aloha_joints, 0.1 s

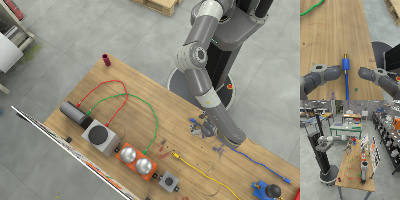R joints -19 79 48 84 149 -114 121, 437 279 48, -1 -68 -74, -99 -10 11, 29, tips 0 -27 158, 30 122 159, 0 25 160, -30 123 158. Torso joints 942. Base. Camera 824 460 1297, -21 -32 -92, -75 66 -7
[-0.333, 1.387, 0.835, 1.466, 2.595, -1.983, 2.105, 0.19, 0.000, -0.027, 0.158, 0.030, 0.122, 0.159, 0.000, 0.025, 0.160, -0.030, 0.123, 0.158, 0.942, 0.000, 0.000, 0.000]

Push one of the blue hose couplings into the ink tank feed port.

[-0.315, 1.426, 0.835, 1.467, 2.543, -1.963, 2.106, 0.19, 0.000, -0.028, 0.158, 0.030, 0.125, 0.156, 0.000, 0.025, 0.160, -0.030, 0.126, 0.156, 0.940, 0.000, 0.000, 0.000]
